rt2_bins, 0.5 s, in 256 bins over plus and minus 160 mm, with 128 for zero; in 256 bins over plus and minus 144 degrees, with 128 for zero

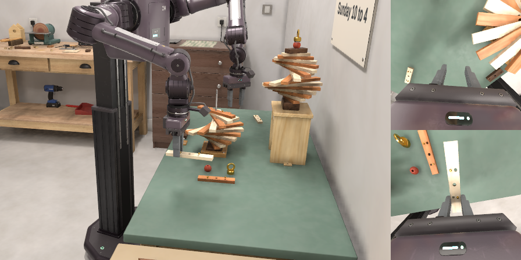R 426 -422 126, 1 -1 -100, 16 -99 1, 23. L 444 107 149, 0 1 -100, -64 -77 0, 44. Base. Camera 925 -1475 627, -36 87 -34, 92 39 2

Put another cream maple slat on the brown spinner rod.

0 119 210 169 128 128 125 254 152 217 92 128 128 118 153 128 128 128
